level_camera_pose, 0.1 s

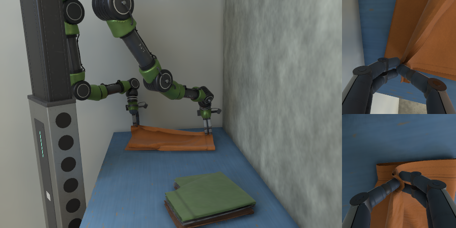R 188 547 1733, 11 99 0, -2 0 -100, 0, tips 0 -7 142, 12 8 144, -12 8 144. L -225 528 1867, 5 97 24, 2 24 -97, 0, tips 0 5 141, 12 -7 144, -12 -8 145. Base. Camera 1408, -1 24 97, 100 3 0
R547637683511599500498500400000t500500500i500500500m500500500 L444632717505597524502524403000t500500500i500500500m500500500 B500500500

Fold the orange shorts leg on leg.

R547637683512599500498500400000t500522487i500481490m500481491 L444632717505597524503523403000t500479487i500518490m500521489
